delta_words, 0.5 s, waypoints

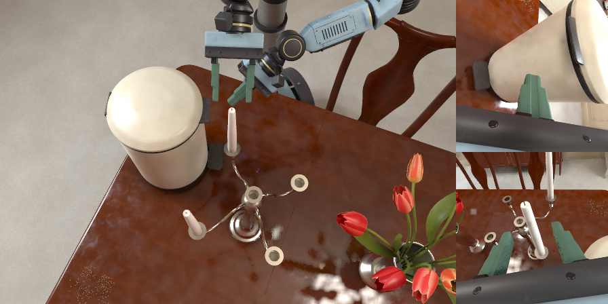R 9 641 390, -4 57 -82, -100 0 5, 55. L 14 875 518, -70 55 -46, -71 -58 40, 0. Camera 1190, 0 92 38, 100 0 0

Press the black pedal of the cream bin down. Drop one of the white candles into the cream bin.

R right 1 up 1 L down 11 open 1
